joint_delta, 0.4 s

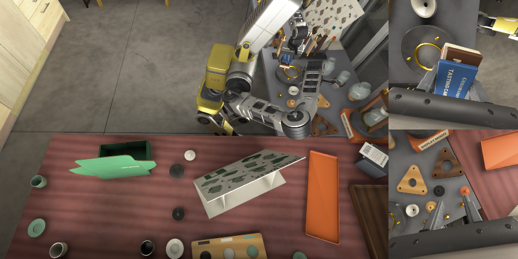R joints 123 34 -98 119 -83 84 -96, 403 -89 213, 37 0 -93, 1 -100 0, 40. L joints 122 64 -108 139 105 -95 -19, 286 243 136, 0 14 -99, -100 1 0, 58. Torso joints 304. Base. Camera 44 -780 1014, -15 44 -89, 96 28 -3

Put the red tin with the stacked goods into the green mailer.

R499503500501499499498500 L500498500499501499500497 B497500567
